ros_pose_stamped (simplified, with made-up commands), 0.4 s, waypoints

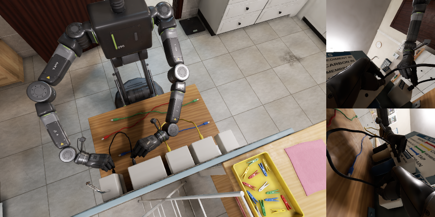R 637 -292 96, 53 22 -82, 15 93 35, 0, tips 16 38 125, 17 54 126, 6 45 63, -11 43 56, -22 42 51. L 641 -157 199, 42 -81 -42, 6 49 -87, 0, tips 15 -40 125, 17 -55 127, 6 -45 62, -10 -43 56, -22 -42 51. Base. Camera 777 -79 1048, -35 15 -93, 35 94 2
right_pose: {position: {x: 0.6374, y: -0.2918, z: 0.0961}, orientation: {x: 0.119, y: 0.945, z: 0.151, w: 0.263}}
right_gripper: {position: 0.0000}
right_thumb: {thumb_x: 0.0159, thumb_y: 0.0383, thumb_z: 0.1248}
right_index: {index_x: 0.0168, index_y: 0.0539, index_z: 0.1263}
right_middle: {middle_x: 0.0064, middle_y: 0.0451, middle_z: 0.0627}
right_ring: {ring_x: -0.0105, ring_y: 0.0431, ring_z: 0.0561}
right_little: {little_x: -0.0221, little_y: 0.0416, little_z: 0.0511}
left_pose: {position: {x: 0.6405, y: -0.1567, z: 0.1985}, orientation: {x: -0.084, y: 0.839, z: -0.500, w: 0.198}}
left_gripper: {position: 0.0000}
left_thumb: {thumb_x: 0.0149, thumb_y: -0.0399, thumb_z: 0.1249}
left_index: {index_x: 0.0166, index_y: -0.0555, index_z: 0.1267}
left_middle: {middle_x: 0.0063, middle_y: -0.0449, middle_z: 0.0624}
left_ring: {ring_x: -0.0105, ring_y: -0.0434, ring_z: 0.0555}
left_little: {little_x: -0.0220, little_y: -0.0419, little_z: 0.0509}
base: {forward: 0.0000, left: 0.0000, turn_left: 0.000}

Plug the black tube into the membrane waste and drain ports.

right_pose: {position: {x: 0.6550, y: -0.2940, z: 0.0981}, orientation: {x: 0.119, y: 0.945, z: 0.151, w: 0.264}}
right_thumb: {thumb_x: 0.0202, thumb_y: 0.0785, thumb_z: 0.1021}
right_index: {index_x: 0.0253, index_y: 0.0115, index_z: 0.0992}
right_middle: {middle_x: 0.0065, middle_y: 0.0443, middle_z: 0.0634}
right_ring: {ring_x: -0.0103, ring_y: 0.0430, ring_z: 0.0558}
right_little: {little_x: -0.0214, little_y: 0.0409, little_z: 0.0514}
left_pose: {position: {x: 0.6562, y: -0.1503, z: 0.1986}, orientation: {x: -0.091, y: 0.839, z: -0.496, w: 0.205}}
left_gripper: {position: 0.0004}
left_thumb: {thumb_x: 0.0188, thumb_y: -0.0704, thumb_z: 0.1109}
left_index: {index_x: 0.0225, index_y: -0.0220, index_z: 0.1107}
left_middle: {middle_x: 0.0063, middle_y: -0.0449, middle_z: 0.0639}
left_ring: {ring_x: -0.0103, ring_y: -0.0430, ring_z: 0.0556}
left_little: {little_x: -0.0213, little_y: -0.0411, little_z: 0.0519}
base: {forward: -0.0005, left: -0.0001, turn_left: -0.001}
